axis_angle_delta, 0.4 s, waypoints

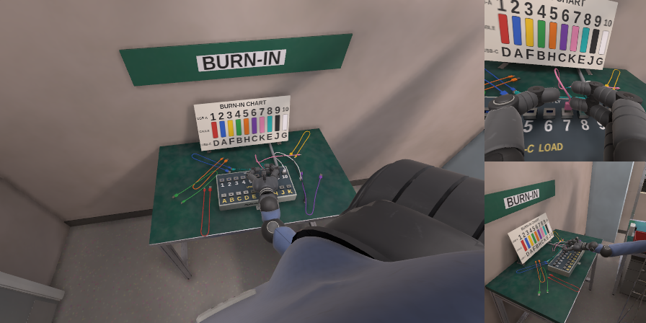R 603 -507 107, 80 -52 -31, -53 -85 8, 17, tips 0 -20 159, 15 19 160, -15 19 160. Base. Head -35 50. Camera 114 -50 952, 53 -36 -77, -57 -82 0

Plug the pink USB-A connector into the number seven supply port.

position: -0.2 0.3 -0.5; rotation: 0.57 0.80 0.20 0.1; thumb: 0.0 0.0 0.0; index: 0.0 0.0 0.0; middle: 0.0 0.0 0.0
base: 0.0 0.0 0.0
head: 0.1 -0.1
